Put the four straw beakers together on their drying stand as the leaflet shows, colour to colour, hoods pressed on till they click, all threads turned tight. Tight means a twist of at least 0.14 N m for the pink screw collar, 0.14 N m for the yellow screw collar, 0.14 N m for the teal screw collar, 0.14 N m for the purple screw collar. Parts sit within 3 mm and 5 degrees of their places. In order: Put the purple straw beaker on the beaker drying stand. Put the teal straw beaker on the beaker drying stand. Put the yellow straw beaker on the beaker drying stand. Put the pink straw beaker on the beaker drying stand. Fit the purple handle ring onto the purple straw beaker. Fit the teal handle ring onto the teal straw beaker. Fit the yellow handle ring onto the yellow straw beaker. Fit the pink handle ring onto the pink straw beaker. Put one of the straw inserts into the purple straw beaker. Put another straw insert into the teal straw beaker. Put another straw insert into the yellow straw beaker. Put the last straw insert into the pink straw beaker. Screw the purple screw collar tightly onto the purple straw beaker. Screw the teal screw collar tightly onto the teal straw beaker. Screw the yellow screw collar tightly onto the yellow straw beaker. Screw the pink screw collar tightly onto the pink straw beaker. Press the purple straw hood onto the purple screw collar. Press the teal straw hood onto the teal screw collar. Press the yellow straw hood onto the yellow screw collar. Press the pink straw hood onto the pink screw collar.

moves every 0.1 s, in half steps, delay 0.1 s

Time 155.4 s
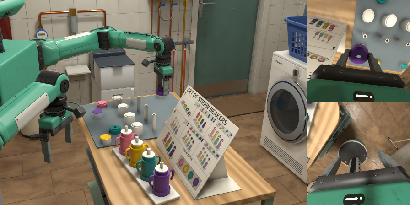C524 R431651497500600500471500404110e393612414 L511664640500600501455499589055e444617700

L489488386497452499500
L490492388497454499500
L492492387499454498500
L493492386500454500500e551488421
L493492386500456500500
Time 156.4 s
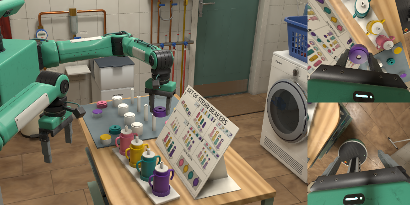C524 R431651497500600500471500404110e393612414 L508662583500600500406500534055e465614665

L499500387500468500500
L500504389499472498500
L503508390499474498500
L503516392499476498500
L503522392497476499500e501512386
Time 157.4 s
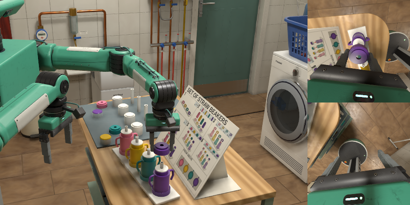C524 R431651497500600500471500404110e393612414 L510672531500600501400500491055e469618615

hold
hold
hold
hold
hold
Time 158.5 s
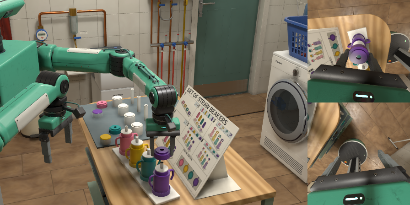C524 R431651497500600500471500404110e393612414 L510675531500600500401500490055e469619615

Re499492498 L498510501e499502494
L498524501e499506494
L496538502e499516494
L496546502e497532495
L499536503e499526494
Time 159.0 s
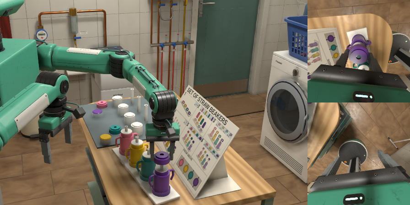C524 R431651497500600500471500404110e393611414 L510682531500600500401500490055e469622615

L499528503e498520492
L499522503e497518495
L498512501e498510492
L496518502e497512495
L499514503e499506494
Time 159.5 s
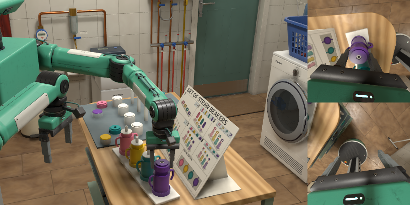C524 R431651497500600500471500404110e393611413 L510688531500600500401500490055e469625614

L499514503e499508494
L497510504
L496510502
hold
hold
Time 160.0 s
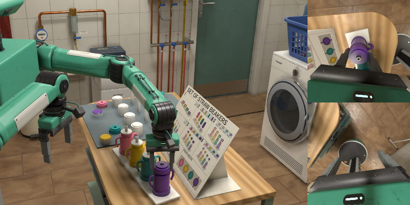C524 R431651497501600500471500404110e393612414 L510690531501600501401501490055e469626614

L497510504498516501500
L497510504498536501500
L497510504498562501500
L497510504500584500500
L497510504500602500500e498504496
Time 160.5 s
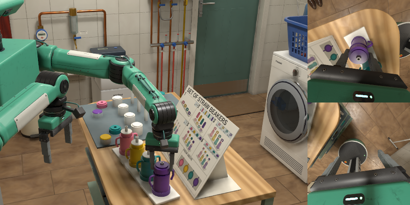C524 R431651497501600500471500404110e393612414 L510690531500600500402500522055e469626614

L497512504500610500500e501500493
L497512504500616500500e501502493
L497512504500616500500e500508496
L497512504501618502500e496510497
L497512504500616500500e500510496
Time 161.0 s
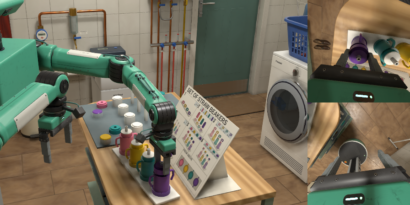C524 R431651497501600500471500404110e393611414 L510690531500600500465500594055e469625614

L497512504500616500500e501506493
L497512504500618500500e501506493
L499512503500618500500
L497512504500616500500
L497512504502616499500
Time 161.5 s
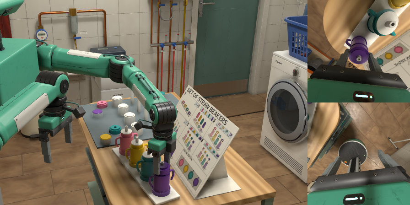C524 R431651497501600500471500404110e393611414 L510690531500600500570500571055e469626614

L499512503502618499500e497504495
L499512503500614500500e499500494
L499512503500616500500
L497512504501618497500
L497512504501616497500
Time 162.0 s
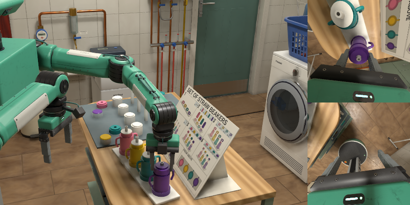C524 R431651497501600500471500404110e393611414 L510690531500600500599500486055e469625614

L499512503500616500500e498502496
L499512503500618500500
L499512503499616498500
L499512503499616498500
L499512503499616498500e499506498
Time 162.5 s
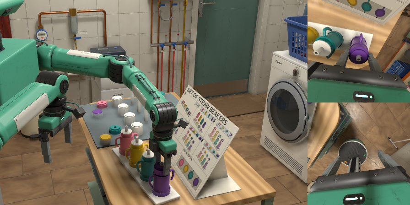C524 R431651497501600500471500404110e393611414 L510690531499600500539500408055e469625613

L499512503499618498500e499502498
L499512503499618498500e499504498
L499512503499614498500e499510498
L497512504499600498500e500508500
L497510504499580498500e500510500
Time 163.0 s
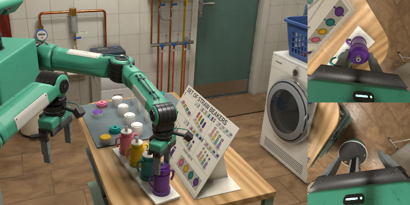C524 R431651497501600500471500404110e393611414 L510691531500600501436500423055e469625613

L499506503500548500500e497508499
L499502503498518501500
hold
hold
hold
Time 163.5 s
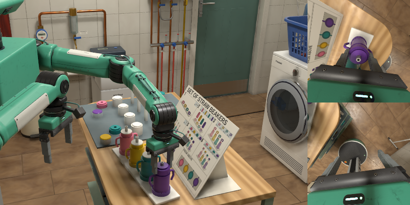C524 R431651497500600500471500404110e393611414 L510691531500600500421500439055e469625614

hold
L498498501500500500500
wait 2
L497498504
L497498504499500498513
hold
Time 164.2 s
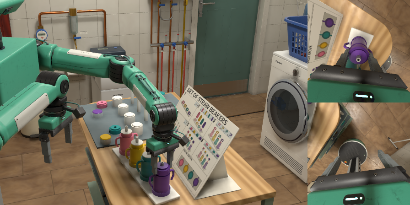C524 R431651497500600500471500404110e393611413 L510691531500600501421500439055e469625613

hold
hold
hold
L499498503498488501500
L499500503498470501500
L497500504500442500500
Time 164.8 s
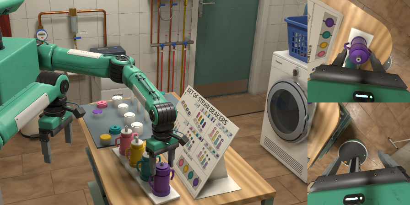C524 R431651497500600500471500404110e393611413 L511691531500600500425500434068e469626614

L496496502500418500500
L496492502500400500500e499498494
L496488502500388500500e499494494
L498484501500382500500e499492494
L499486503500380500500e499498494
